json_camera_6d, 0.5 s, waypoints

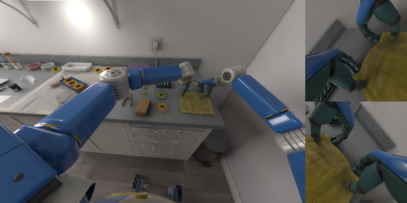R 339 -52 678, 1 73 69, -20 -67 71, 33, tips 15 23 125, 21 70 125, 4 71 125. L 208 -60 685, -1 73 68, -39 63 -68, 31, tips 15 -23 125, 21 -70 125, 4 -70 125. Base. Head 12 45. Camera 461, 0 -70 -71
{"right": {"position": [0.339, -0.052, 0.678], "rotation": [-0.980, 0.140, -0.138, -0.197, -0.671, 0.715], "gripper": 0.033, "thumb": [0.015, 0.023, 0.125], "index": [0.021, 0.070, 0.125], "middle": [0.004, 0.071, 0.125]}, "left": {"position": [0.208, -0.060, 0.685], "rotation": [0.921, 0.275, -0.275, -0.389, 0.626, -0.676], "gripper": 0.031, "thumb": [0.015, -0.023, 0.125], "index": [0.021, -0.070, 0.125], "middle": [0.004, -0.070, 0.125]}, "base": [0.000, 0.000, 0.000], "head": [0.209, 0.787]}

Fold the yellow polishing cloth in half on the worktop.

{"right": {"position": [0.339, -0.052, 0.680], "rotation": [-0.981, 0.141, -0.132, -0.193, -0.673, 0.714], "gripper": 0.019, "thumb": [0.015, 0.030, 0.124], "index": [0.021, 0.062, 0.125], "middle": [0.004, 0.064, 0.125]}, "left": {"position": [0.208, -0.060, 0.687], "rotation": [0.925, 0.268, -0.270, -0.380, 0.630, -0.677], "gripper": 0.016, "thumb": [0.015, -0.031, 0.124], "index": [0.021, -0.060, 0.125], "middle": [0.004, -0.061, 0.125]}, "base": [0.000, 0.000, 0.000], "head": [0.209, 0.787]}
